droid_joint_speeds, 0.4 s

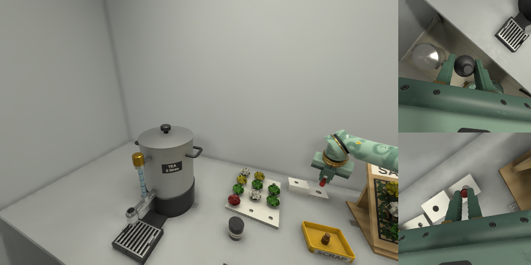R joints 114 77 -109 68 -126 79 -144, 522 -690 846, 19 -35 -92, -89 -46 -1, 12. L joints 94 68 -56 127 120 -113 79, 497 280 989, 42 -11 -90, -26 -97 0, 35. Torso joints 201. Base. Head -20 23. Camera 217 -32 1269, 86 -31 -39, -34 -94 0

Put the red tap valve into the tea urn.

[0.46, 0.23, 0.14, 0.81, -0.56, 0.90, -0.07, 1.00, 0.00, 0.00, 0.00, 0.00, 0.00, 0.00, 0.00, 0.78, 0.000, 0.000, 0.000, 0.000, 0.00, 0.00]
